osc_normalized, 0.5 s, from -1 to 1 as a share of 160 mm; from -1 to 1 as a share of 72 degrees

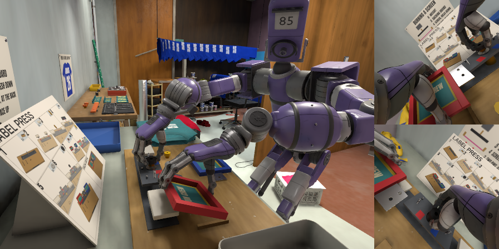R 714 7 98, 0 1 -100, 100 1 0, 27, tips 15 25 124, 24 67 125, 6 66 125, -10 43 56. L 706 195 105, 39 0 -92, -88 28 -38, 96, tips 16 20 119, 21 -111 121, 4 -110 124, -13 -110 120. Base. Camera 954 562 390, -53 -80 -29, -84 54 3

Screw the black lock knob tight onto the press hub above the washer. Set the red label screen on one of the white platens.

[0.002, -0.002, 0.002, 0.002, -0.001, -0.292, 0.75, 0.005, -0.008, 0.006, 0.000, 0.000, 0.000, -0.002, 0.011, 0.000, 0.000, 0.000, 0.000, 0.000, 0.000, 0.000, 0.000, 0.000, 0.000, -1.00, 0.000, 0.000, 0.000, 0.000, 0.000, 0.000, 0.000, 0.000, 0.000, 0.000, 0.000, 0.000, 0.000, 0.000, 0.000]
